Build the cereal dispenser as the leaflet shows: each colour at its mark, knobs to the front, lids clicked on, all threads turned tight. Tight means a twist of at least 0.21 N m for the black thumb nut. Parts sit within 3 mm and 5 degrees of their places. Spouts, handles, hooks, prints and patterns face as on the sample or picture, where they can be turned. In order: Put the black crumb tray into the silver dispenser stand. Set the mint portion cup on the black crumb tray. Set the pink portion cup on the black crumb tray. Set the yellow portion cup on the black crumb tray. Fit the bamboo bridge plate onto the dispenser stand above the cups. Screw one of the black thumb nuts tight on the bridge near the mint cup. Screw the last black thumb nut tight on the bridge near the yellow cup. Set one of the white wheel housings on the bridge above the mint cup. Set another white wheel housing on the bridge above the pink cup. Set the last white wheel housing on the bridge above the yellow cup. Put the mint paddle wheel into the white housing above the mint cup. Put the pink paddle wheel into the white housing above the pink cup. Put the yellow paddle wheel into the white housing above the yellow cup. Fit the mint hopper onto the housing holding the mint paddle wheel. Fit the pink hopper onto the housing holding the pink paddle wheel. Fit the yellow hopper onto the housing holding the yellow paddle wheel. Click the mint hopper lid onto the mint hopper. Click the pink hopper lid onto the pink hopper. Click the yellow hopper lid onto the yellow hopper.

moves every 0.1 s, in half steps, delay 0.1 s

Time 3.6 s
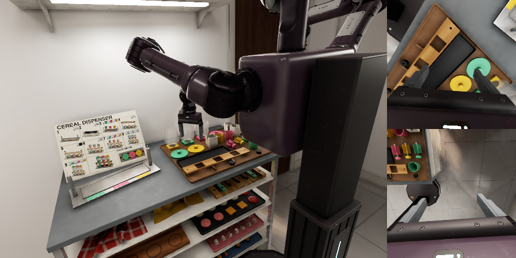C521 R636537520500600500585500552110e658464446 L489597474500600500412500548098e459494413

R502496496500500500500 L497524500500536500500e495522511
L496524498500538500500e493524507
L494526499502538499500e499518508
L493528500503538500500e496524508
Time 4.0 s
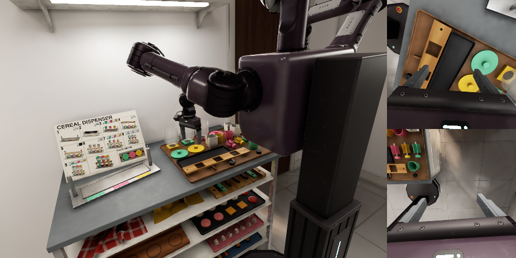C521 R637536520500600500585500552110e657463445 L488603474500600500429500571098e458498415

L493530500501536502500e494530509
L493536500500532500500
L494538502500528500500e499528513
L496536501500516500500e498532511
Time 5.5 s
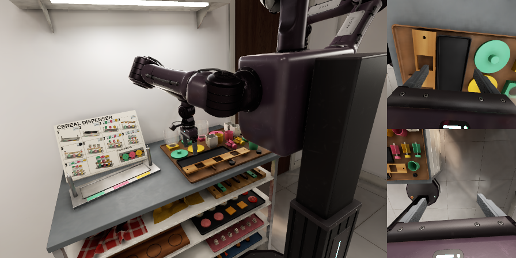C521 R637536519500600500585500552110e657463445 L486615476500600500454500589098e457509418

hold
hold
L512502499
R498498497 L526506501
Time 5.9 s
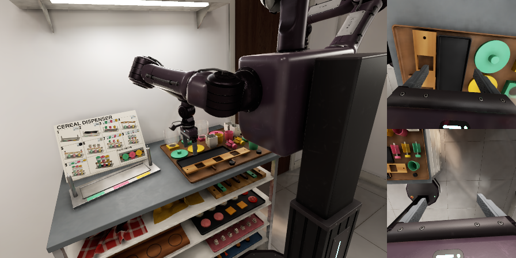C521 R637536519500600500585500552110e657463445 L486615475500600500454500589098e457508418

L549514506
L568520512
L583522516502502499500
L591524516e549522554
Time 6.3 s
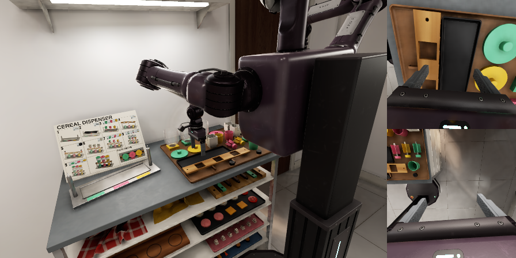C521 R637536519500600500585500552110e657463445 L498619478500600500454500589098e461511424

L585526515e552518551
L571526513
L544530506
L517534500
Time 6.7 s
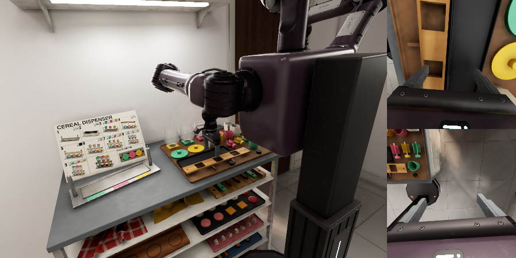C521 R637536519500600500585500552110e657463445 L516625481500600500455500589098e471516434

L504528492
L506518488
L507508485
L507502485
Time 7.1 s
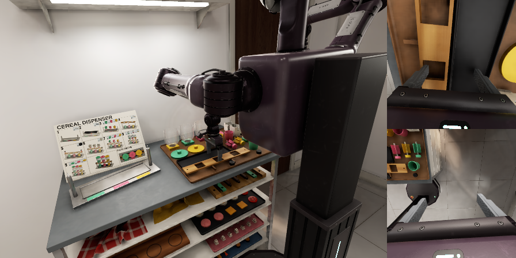C521 R637536519500600500585500552110e657463445 L517631480501600500454500589098e473520436

L505498486
L505496489
L500492493
L498486497
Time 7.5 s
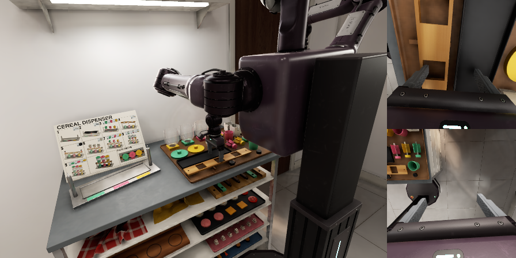C521 R637536519500600500585500552110e657463445 L519631478500600501454500589098e472520435

L493480510
L486478525
L478486538
L474496546
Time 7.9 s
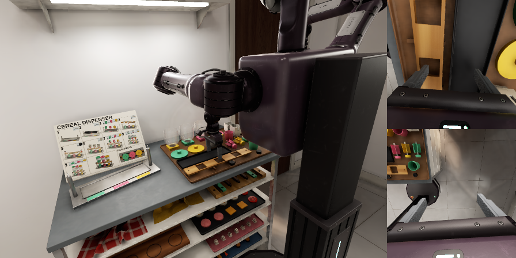C521 R637536519500600500585500552110e657463445 L517627482501600501454500589098e472519435

L477500539
L484500526
L491500511
hold
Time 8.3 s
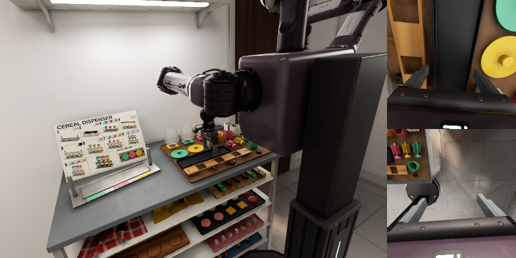C521 R637536519500600500585500552110e657463445 L512627490501600500454500589098e475519437

hold
L500498497
hold
L499504498501498502500e509498506
L499512498
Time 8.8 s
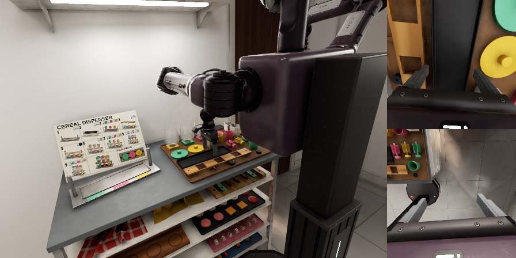C521 R637536519500600500585500552110e657463445 L512627490501600500454500589098e475519437

L500516497
L500516497
L499512498
L498510497
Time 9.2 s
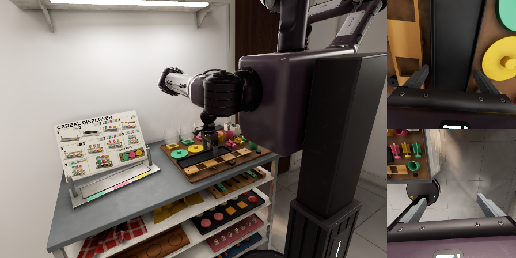C521 R637536519500600500585500552110e657463445 L513630490500600501454499589098e476520438

hold
hold
L500500497500500500484
hold
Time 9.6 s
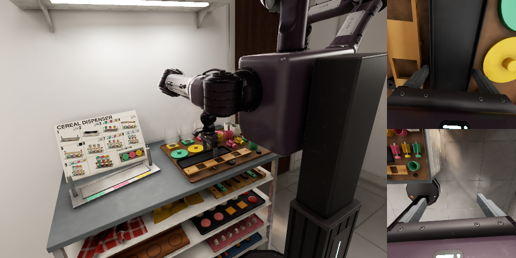C521 R637536519500600500585500552110e657463445 L512632490500600501454499589098e476521438

hold
hold
hold
hold
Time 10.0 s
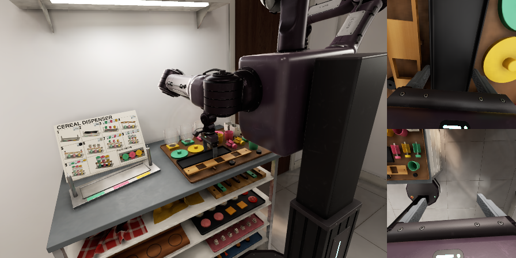C521 R637536519500600500585500552110e657463445 L512632490500600501454499589089e476522438

L500498497500500500492
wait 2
L498484497
L498468497
L495442494
L490420490500498500500
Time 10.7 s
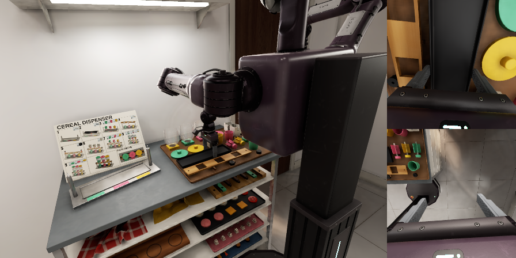C521 R637536519500600500585500552110e657463445 L512629490500600501454499589089e476520438

L477408482e472444471
L463410470500498500500e463444460
L447420457500496500500e454450447
L436432450e450460438
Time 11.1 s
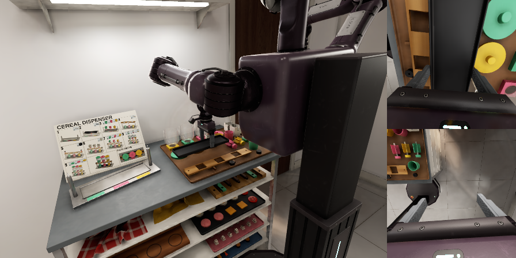C521 R637536519500600500585500552110e657463444 L508610487500600501453499588089e469508431

L427448444499498498500e451468432
L422460440497496500500
L417470439498496501500
L414476439500496500500
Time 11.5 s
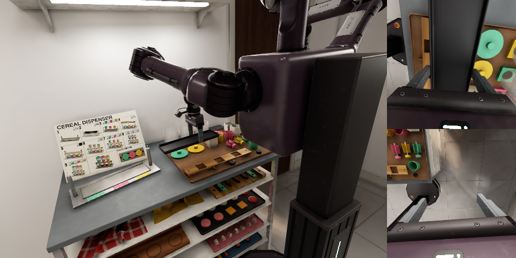C521 R637536519500600500585500552110e657463445 L492598475500600501450500587089e457501415

L412478440500496500500
L411478446498496501500e473494426
L407478454498496501500e482492434
L406478459501496502500
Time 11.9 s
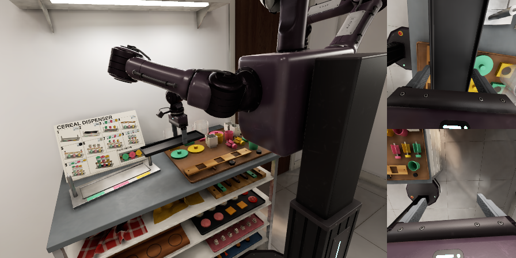C521 R637536519500600500585500552110e657463445 L473594463501600501448500585089e448500396

L403478464501496502500
L401478468498496501500
L400478474498496501500
L400478481498494501500e499496486
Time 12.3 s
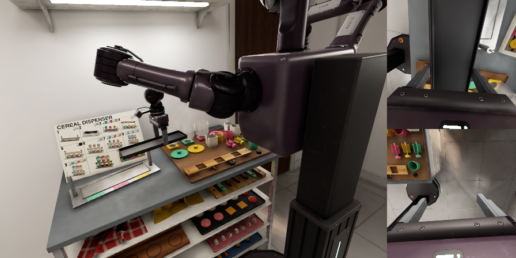C521 R637536519500600500585500552110e657463445 L451589455501600501445500584089e445501383

L399478487e503492500
L397480491501496502500e504492512
L398490492501496502500
L399502494
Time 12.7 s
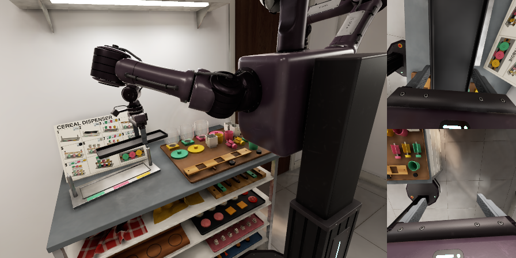C521 R637536519500600500585500552110e657463445 L428585452501600501443500582089e445500381

L404524493500496503500
L415548495
L439574497
L464590499501498502500
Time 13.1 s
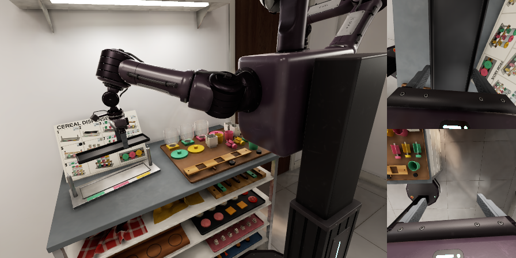C521 R637536519500600500585500552110e657463445 L407590451501600500441500581089e445503389

L486600498e493566525
L499602498e495574521
L502598496e500568520
L504586499
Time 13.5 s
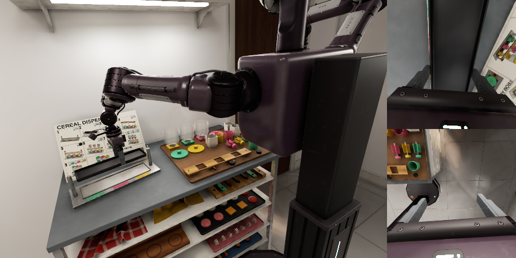C521 R637536519500600500585500552110e657463444 L402612451500600501440500580089e444516394

L504562499
L503536498
L503514500
hold
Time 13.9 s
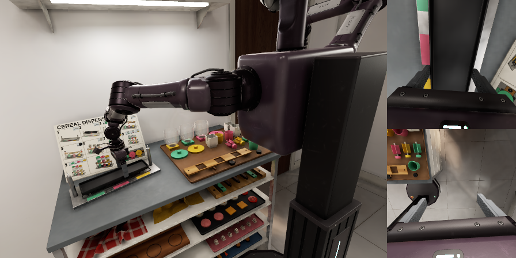C521 R637536519500600500585500552110e658463445 L402627451500600501440499580089e445525397

L503496498
hold
hold
L502498499
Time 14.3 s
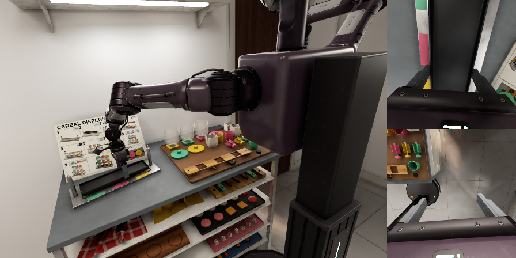C521 R637536519500600500585500552110e658463445 L402627451500600501440499580089e445525397

L503502498498498501500
L503506498
L502506499
L502506499
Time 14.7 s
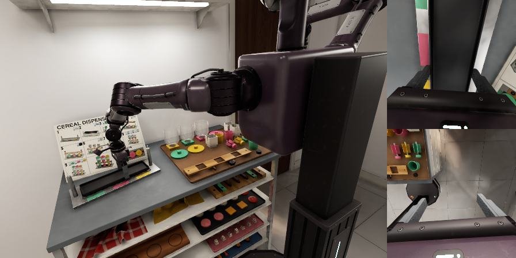C521 R637536519500600500585500552110e658463445 L402628451500600500439500579089e445526398

L503506498
L503504498
hold
hold
hold
